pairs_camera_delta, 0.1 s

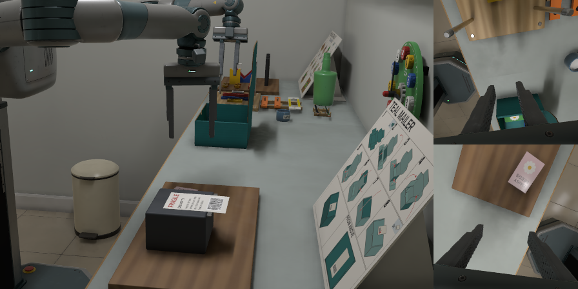R -61 -30 1280, -1 96 29, -99 2 -10, 85. L 42 -271 1981, -7 100 -4, 99 6 -12, 40. Base. Camera 1332, 3 -95 -30

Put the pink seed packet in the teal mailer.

R: position x=-10 y=+27 z=-76 rotation rx=+0.2 ry=+14.7 rz=+5.0 | L: position x=+0 y=+0 z=+0 rotation rx=+0.1 ry=+0.0 rz=+0.0 | base forward=+0 left=+0 turn_left=+0.0
